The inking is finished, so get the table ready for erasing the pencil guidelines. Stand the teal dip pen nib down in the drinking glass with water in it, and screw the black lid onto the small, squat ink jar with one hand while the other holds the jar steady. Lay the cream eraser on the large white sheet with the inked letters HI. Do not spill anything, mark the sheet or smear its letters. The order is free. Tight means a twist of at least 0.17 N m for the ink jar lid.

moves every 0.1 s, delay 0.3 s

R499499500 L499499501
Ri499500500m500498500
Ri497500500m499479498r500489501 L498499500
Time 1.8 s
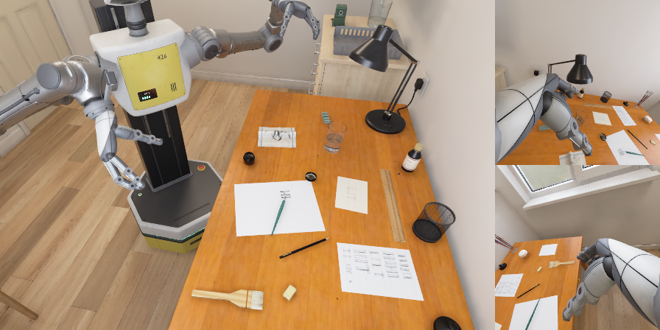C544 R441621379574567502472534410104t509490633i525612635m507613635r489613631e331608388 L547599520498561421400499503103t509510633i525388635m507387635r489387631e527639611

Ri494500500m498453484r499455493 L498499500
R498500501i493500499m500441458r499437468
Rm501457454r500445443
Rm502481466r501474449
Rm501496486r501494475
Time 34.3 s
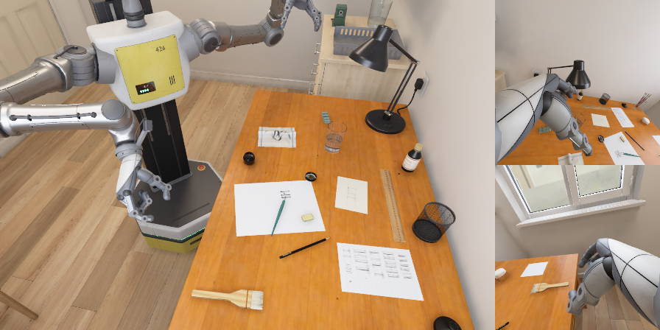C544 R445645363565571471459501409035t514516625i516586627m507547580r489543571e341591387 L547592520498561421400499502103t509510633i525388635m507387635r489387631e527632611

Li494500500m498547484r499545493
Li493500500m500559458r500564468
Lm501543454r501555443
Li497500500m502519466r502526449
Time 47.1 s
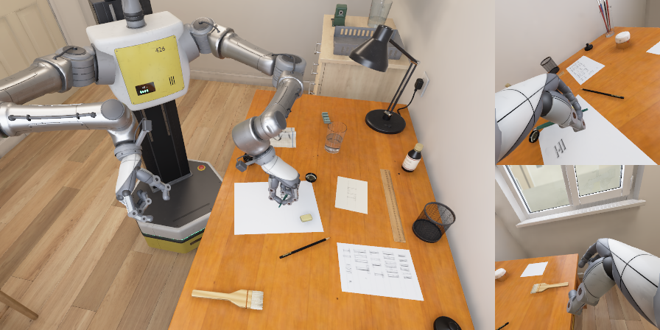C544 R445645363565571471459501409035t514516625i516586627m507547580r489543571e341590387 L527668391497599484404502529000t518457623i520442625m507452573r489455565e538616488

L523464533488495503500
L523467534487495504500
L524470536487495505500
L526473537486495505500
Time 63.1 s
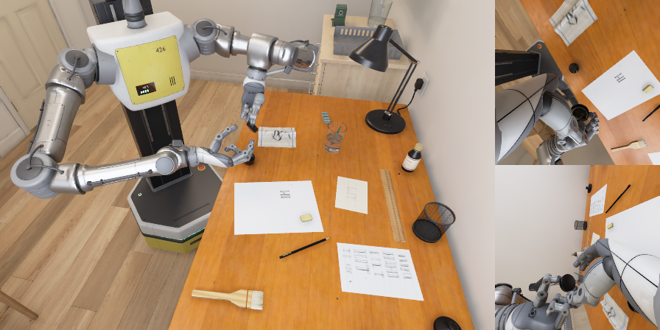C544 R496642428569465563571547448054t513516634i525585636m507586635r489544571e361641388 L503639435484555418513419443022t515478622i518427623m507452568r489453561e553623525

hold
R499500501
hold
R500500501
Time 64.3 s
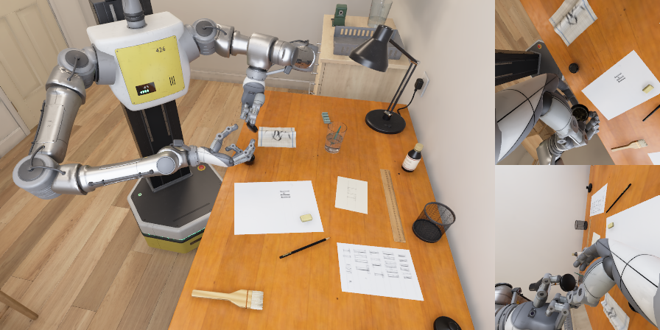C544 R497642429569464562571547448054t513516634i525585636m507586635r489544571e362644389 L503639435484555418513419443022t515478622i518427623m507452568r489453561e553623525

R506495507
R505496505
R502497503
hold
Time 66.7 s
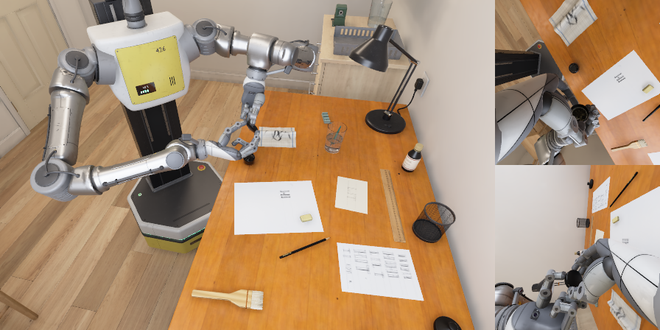C544 R502639433569462561571547448034t514524634i526574636m507574635r489544566e367649392 L503639435484555418513419443022t515478622i518427623m507452568r489453561e553623525

Rt501514497r500501497 Lt500497500i500504499
Rt501515497r500501498 Lt500499500i500501500
Rt501515497m500493498r500501498 Lt500501500i500499500
Rt501515497i499490498r500502499
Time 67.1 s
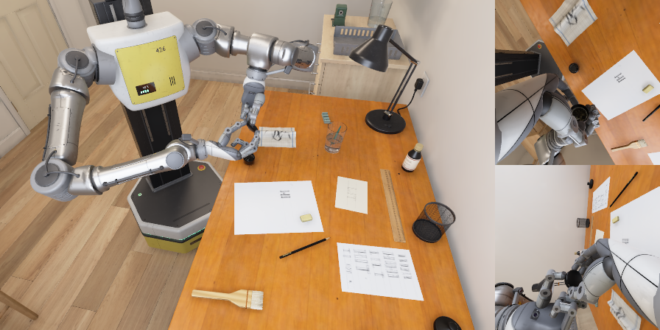C544 R502639433569462561571547448034t514524634i526574636m507574635r489545562e367649392 L503639435484555418513419443023t515479622i518427623m507452568r489453561e553623525

Rt501515497 Lt500501500i500499500
Rt501516497 Lt500501500i500499500
Rt501516496 Lt499505502i500495500
Rt501517496i498490497 Lt498510505i499490502m500501505r500502505
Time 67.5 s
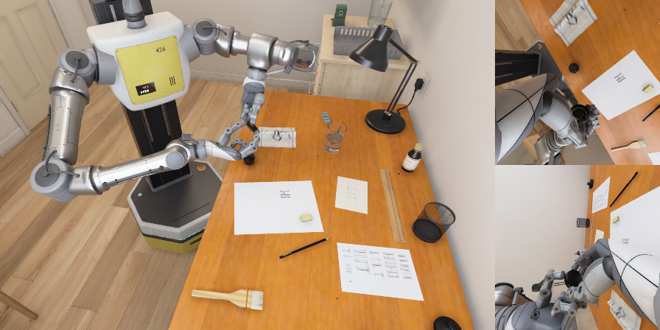C544 R502639433569462561571547448033t514524634i526574636m507573635r489547560e367649392 L503639435484555418513419443025t515480622i518426623m507452568r489453561e553623525

Rt501517496 Lt499505504m500502508r500503507
Rt501517496 Lt500500501i499494502m500501509r500503507
Rt501517496 Lm500500507r500501506
Rt501517496 Lt501497498
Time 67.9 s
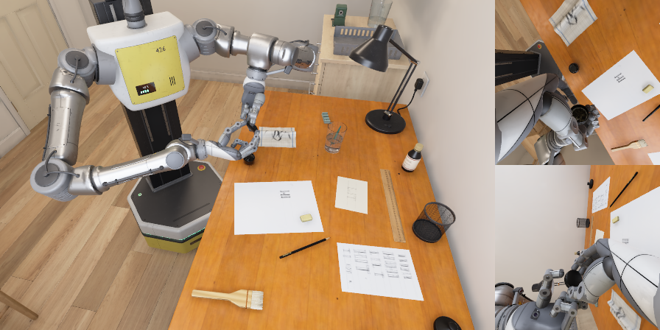C544 R502639433569462561571547448033t514524634i526574636m507573635r489547560e367649392 L503639435484555418513419443036t513488627i517417625m507453572r489456565e553623525

Rt501517496 Lm500500503
Rt501517496 Lr500500501
Rt501517496 Lm500500501
Rt501517496
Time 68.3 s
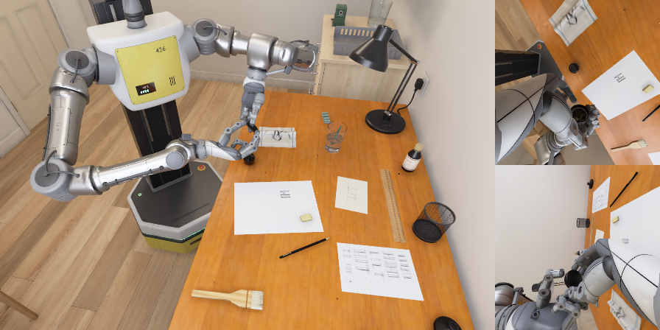C544 R502639433569462561571547448033t514524634i526574635m507573635r489547560e367649392 L503639435483555418513419443033t514484625i516415626m507453579r489457571e553623525

Rt501517496
R496501498t501517496 L502497503
R489504492499500500500t501517496 L508493509
R485506490497501502500t501517496 L515490515
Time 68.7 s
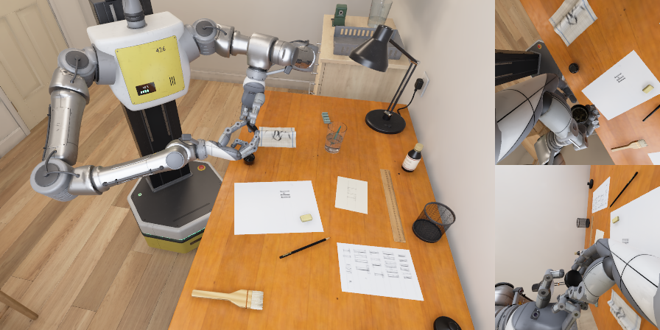C544 R502639433569462561571547448033t514524634i526574635m507573635r489547560e367649392 L503639435483555418513419443033t514484625i516415626m507453580r489457571e553623525

R488505495492503505500t501517496 L519488519
R493503501487504508500t501517496 L522488521499501499500t499503503i500496503
R497501506486504509500t501517496 L521489521498503497500t498506507i500495506
R498500507486504509500t501517496 L516494519497505494500t498507508i500493508
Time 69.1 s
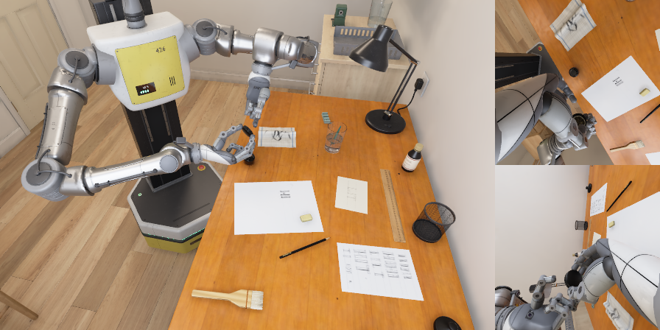C544 R498642430572468562568547444033t514524634i526574635m507573635r489547560e362646390 L510635441483555418513419443033t514484625i516415626m507453580r489457571e554620533

R499499508485504510500t501517496 L507502513495508491500t498507506
R499499508485505510500t501517496 L500506508494511489500i500495504
R499499508485505510500t501517496 L498508506494512488500
R500499509485504510500t501517496 L498509506493512488500t500499500
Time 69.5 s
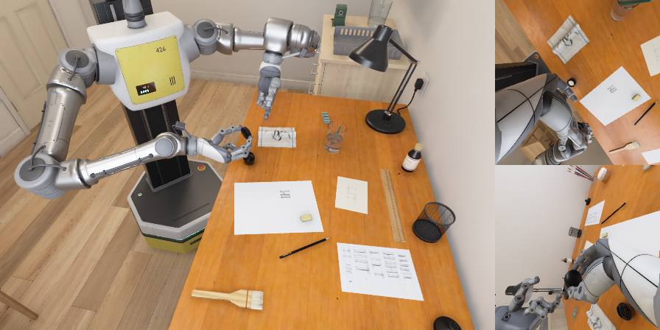C544 R497644432579493561558542430033t514524634i526574635m507573635r489547560e363640388 L517633448481552416501415447045t512492633i516407634m507453580r489457571e555618546

R500500509485504510500t501517496 L498509507493511488500t500501500
R500500509485504510500t501517496 L498508507493511488500
R500499509485503510500t501517496 L497508506493512488500
R500499510485502509500t501517496 L497509505494512488500
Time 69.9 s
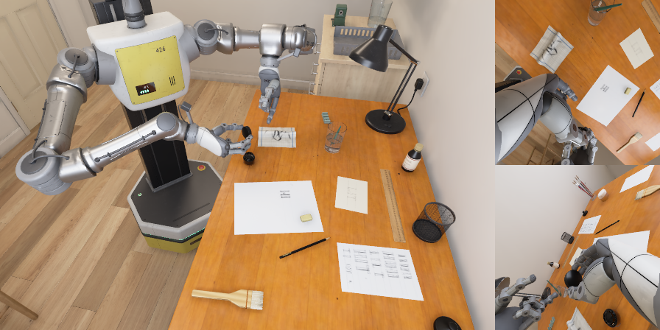C544 R498645435582519554547532418033t514524634i526574635m507573635r489547560e370633387 L516637451475547415477412458048t511493634i516404636m507453580r489457571e555619553

R500500509485501510500t501517496 L498509506494512488500
R500499509485500510500t501517496 L498508506493512488500
R500499509485499510500t501517496 L498508506493511488500
R500499510485497510500t501517496 L497508506493511488500
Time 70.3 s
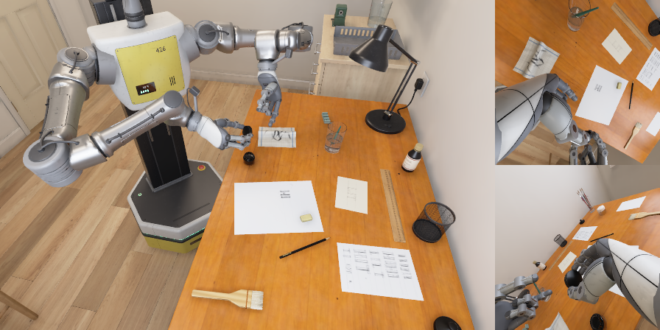C544 R498646439579542544540519410033t514524634i526574635m507573635r489547560e381623386 L515641453467544416454415474049t511494634i516404636m507453580r489457571e553619562

R500500509485496510500t501517496m500494498 L498508506493512488500
R500499509486494510500t501517496 L498508506493512488500
R500499508486493510500t501517496 L498508506493511489500
R500500508487492509500t501517496 L497509505494511489500
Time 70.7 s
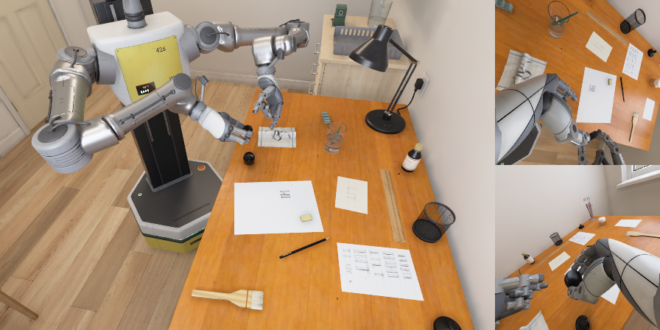C544 R498647442570563535542504409033t514524634i526574635m507573635r489547560e391612388 L515645456460541418436423493049t511494634i516404636m507453580r489457571e551619572

R500499508488491509500t501517496 L498508505494511488500
R500499507488490510500t501517496 L498508505493512488500
R500499507488489510500t501517496 L498508506493512488500
R500499508489489509500t501517496e510477507 L498508506493511488500
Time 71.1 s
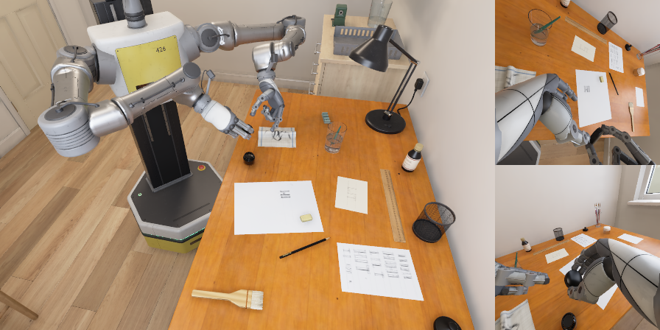C544 R498648445555578528553493415033t514524634i526574635m507573635r489547560e397601390 L514649458453541422424436512049t511494634i516404636m507453580r489457571e548617580

R500499507491488509500t501517496 L497508506493511488500
R500499506491488509500t501517496 L497508506493512489500
R499499506491487509500t501517496 L498508505493512489500
R499498507491487509500t501517496 L498508505493511488500
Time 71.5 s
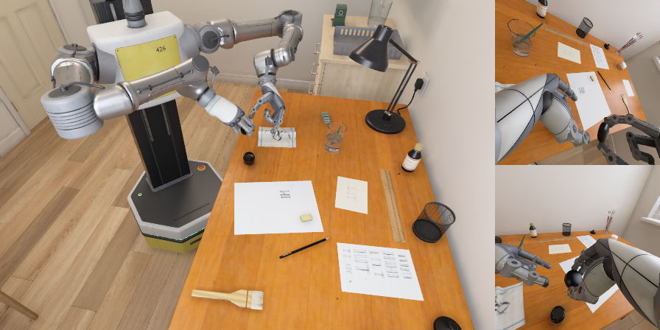C544 R498649448541588523566489426033t514524634i526574635m507573635r489547560e401593393 L514653460448542426418451530049t511494634i516404636m507453580r489457571e546615586

R500499507491487509500t501517496 L498508505493511488500
R500500507491487509500t501517496 L498508506494511488500
R500500507492487509500t501517496 L497508506494511488500
R499500507492488509500t501517496i498489497 L497508505493511489500
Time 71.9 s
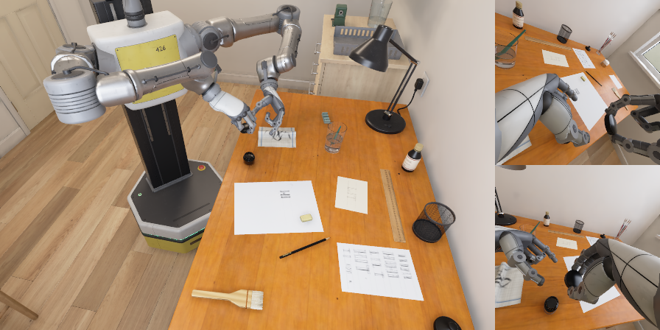C544 R498649451521597515582490444033t514524634i526574635m507573635r489547560e405584397 L513657463441544432419473552049t511494634i516404636m507453580r489457571e543611592

R499499507492488508500t501517496 L498507505493511489500
R500499506493490507500t501517496 L497506505495510491500
R499499504495493505500t501517496 L497504503497507494500
R499499502497495503500t501517496 L498502502498504496500
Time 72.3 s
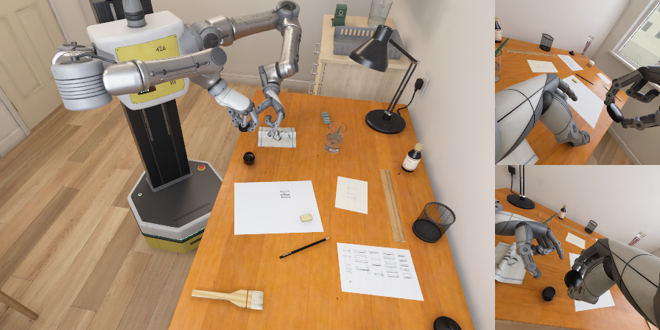C544 R497650453506600505592497462033t514524634i526574635m507573635r489547560e410579401 L512662465438548438426493567049t511494634i516404636m507453580r489457571e542607592

Rt501517496
R498499501t501517496
Rt501517496
Rt501517496
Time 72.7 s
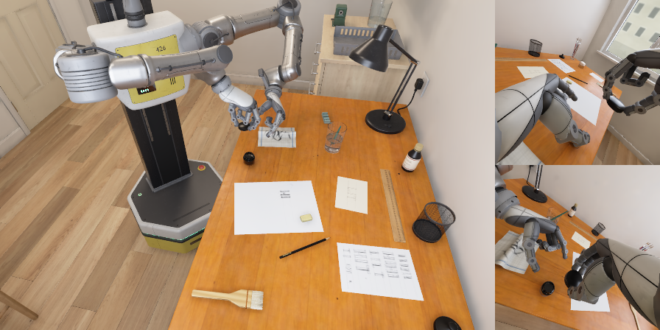C544 R497650454500600500595500469033t514524634i526574635m507573635r489547560e412577403 L512663466437550441431500573049t511494634i516404636m507453580r489457571e543605591

Rt501517496
Rt501517496
Rt501517496 L498499500
Rt501517496 L497499500
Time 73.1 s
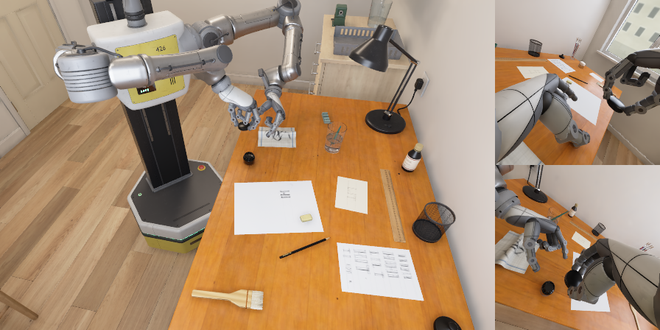C544 R497650454500600500595500469033t514524634i526574635m507573635r489547560e412577403 L512663466437550441431500572049t511494634i516404636m507453580r489457571e543605591

Rt501518496
Rt501518496
Rt501517496
Rt501517496
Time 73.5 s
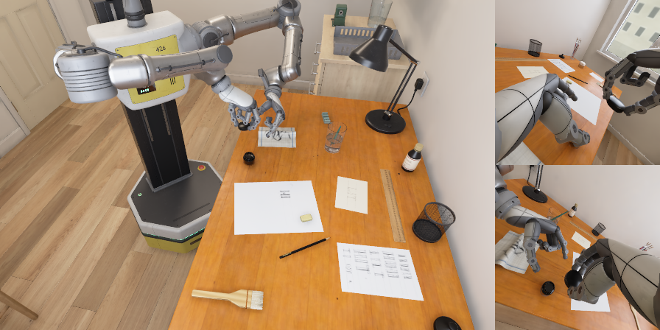C544 R497650454500600500595500469033t514524634i526574635m507573635r489547560e412577403 L512663466437550441431500572049t511494634i516404636m507453580r489457571e543605591

Rt501517496 Lt500501500i500498500
Rt501518496 Lt499506501i500493500
Rt501518496m500495499 Lt498512500i500487499
Rt501518496 Lt498513499i500487498
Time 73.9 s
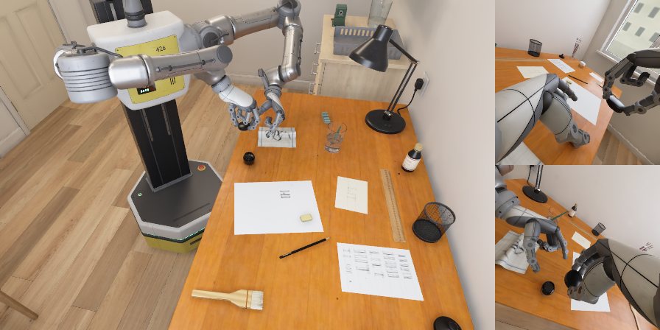C544 R497650454500600500595500469033t514524634i526574635m507573635r489547560e411577403 L511663466437550441431500572049t511494634i516404636m507453580r489457571e543605591

Rt501517496 Lt498510498i500491498
Rt501517496m500494498
Rt501517496
Rt501517496
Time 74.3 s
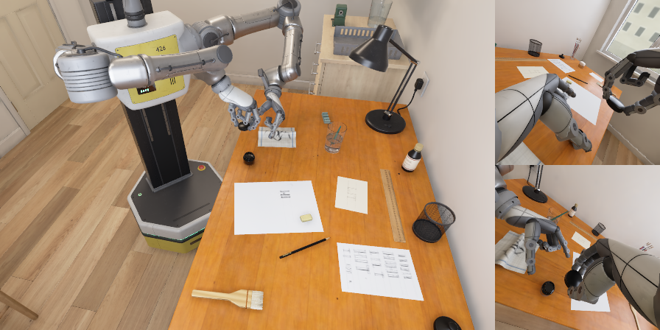C544 R497650454500600500595500469033t514524634i526574635m507574636r489547560e411577403 L511663466437550441431500572070t509508633i516389634m507453580r489457571e543605591

Rt501518495
Rt501518495
Rt501517495
Rt500517496
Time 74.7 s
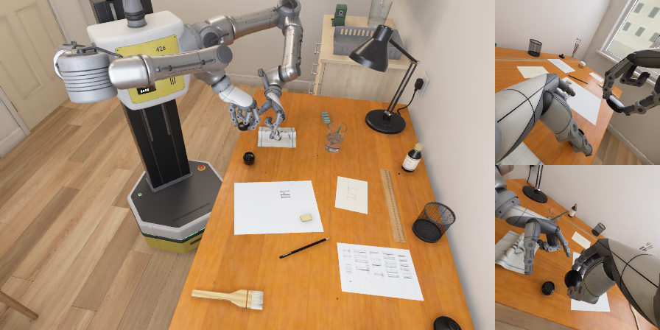C544 R497650454500600500595500469033t514524634i526574635m507574635r489547560e412577403 L511663466437550441431500572073t509510633i516388634m507453580r489457571e543605591

R499500500t500517496 Lt500496501i500505501
R500506501t500517496 L497506500t501492501i500510501
R501513503t500517496 L496515499t501489501i500512501
R502517504t500517496 L496523498t502489500i500512500
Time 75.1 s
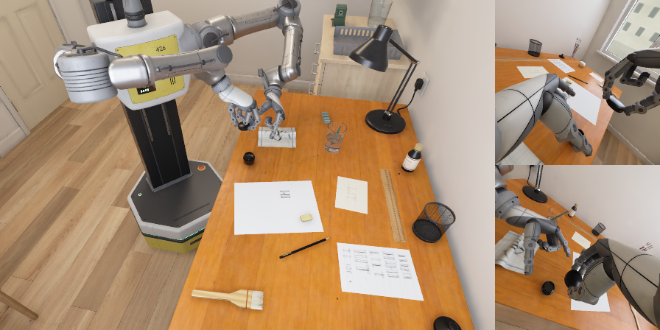C544 R497650454500600500595500469033t514524634i526574635m507574635r489547560e412578403 L511663466437550441431500572072t509510633i516389634m507453580r489457571e543605591

R502519504t500517496 L495530497t502490500i500506500
R502520504t500517496 L493533497t501496500i500506500
R502520503499501500500t500517496 L492532496499500499500t501496500i500505500
R502520504t500517496 L492527495t501495500i500506500
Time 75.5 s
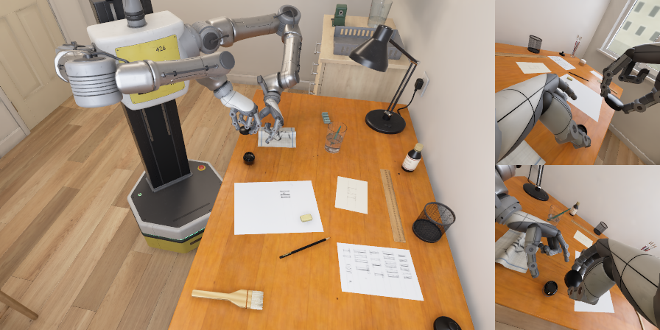C544 R499657456500600500595500469033t514524633i526574635m507574635r489547560e415582403 L510673465437550441431500573051t511496634i516404635m507453580r489457571e543618591

R502520504t500517496 L492520495t501496500
R501518504t500517496 L492515494t501496500
R501515503t500517496 L492512493t500497500i500504500
R500509502t500517496 L492510493t500501500i500501500
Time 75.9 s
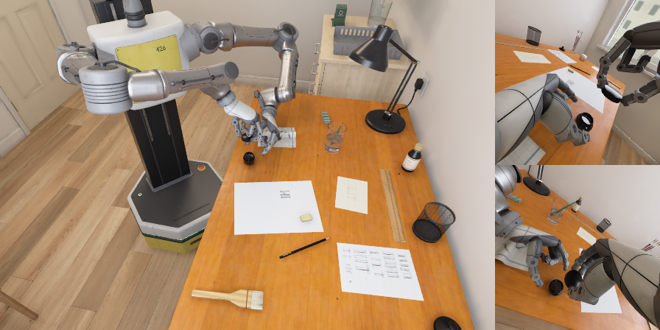C544 R500667457500600499595500468033t514524633i526574635m507574635r489547560e419587405 L507686463437550440431501573043t512491634i516410635m507453580r489457571e541633590

R499503501t500517496 L491510493t500499500
Rt500517496 L491509494t500499500i500498500
Rt500517496 L492508494
Rt500517496 L495505496
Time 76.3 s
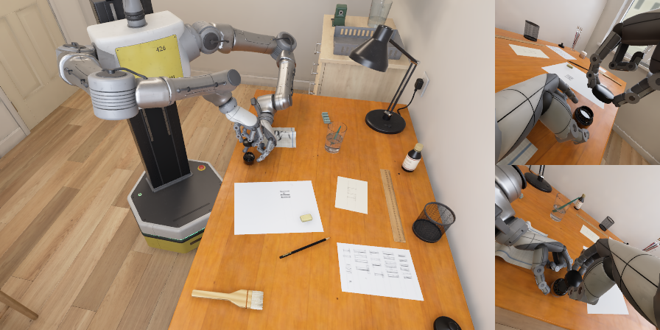C544 R501671458500600499595500468033t514524633i526574635m507574635r489547560e421590406 L504691459437550440431501573041t512490634i516412635m507453580r489457571e540642587

Rt500517496 L497501499
Rt500517496
Rt500517496
Rt500517496
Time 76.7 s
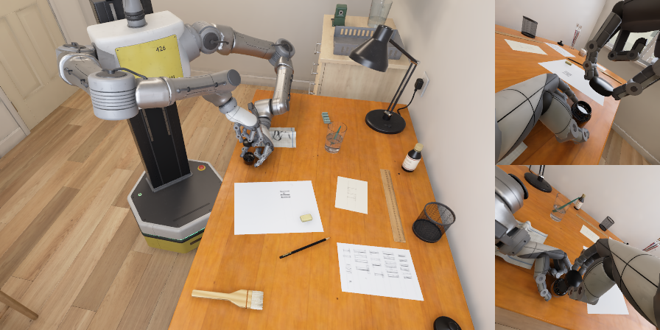C544 R501671458500600499595500468033t514524633i526574635m507574635r489547560e421590406 L502694458437550440431501573040t512488634i516410635m507453580r489457571e539647586

Rt500517496 L499499501
Rt500517496 L500499502t500501500i500502500
Rt500517496 Lt500498500i500505500
Rt500517496 Lt500497500i500506500
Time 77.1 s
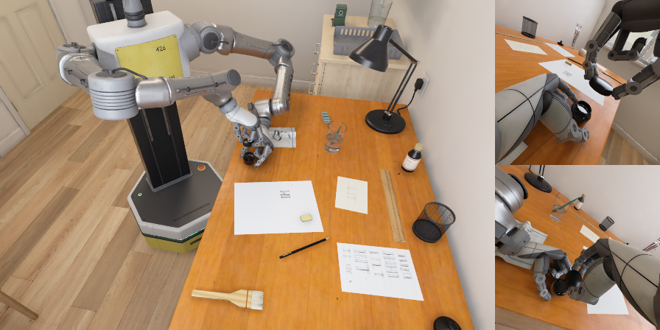C544 R501671458500600499595500468033t514524633i526574635m507574635r489547560e421590405 L502694458437550440431501573040t512488634i516410635m507453580r489457571e539647586

Rt500517496 Li500505500
Rt500517496 Lt500498500i500505500
Rt500517496 Lt500498500i500504500
Rt500517496 Li500504500
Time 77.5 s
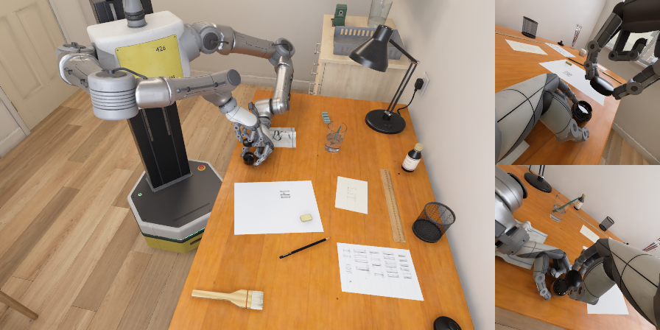C544 R501671458500600499595500468033t514524633i526574635m507574635r489547560e421590405 L502694458437550440431501573035t513486634i516416635m507453580r489457571e539646586

Rt500517496 Lt500497500i500504500
Rt500517496i498489497 Lt500497500i500504500
Rt500517496 Lt501496500i500504500
Rt500517496 Lt501496500i500504500
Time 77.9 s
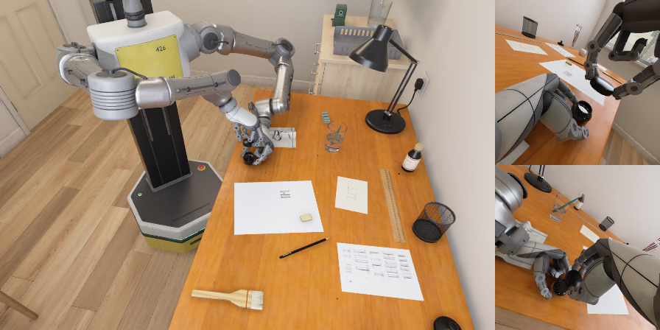C544 R501671458500600499595500468033t514524633i526574635m507574635r489547560e421590405 L502694458437550440431501573032t513485634i516420635m507453580r489457571e539646586

Rt500517496 Lt499500500i500499500
Rt500517496 Lt500490499i501509498m500500499r500500499
Rt500517496 Lt502478495i503521494m500500497r500500497
Rt500517496 Lt503467491i505532489m500500496
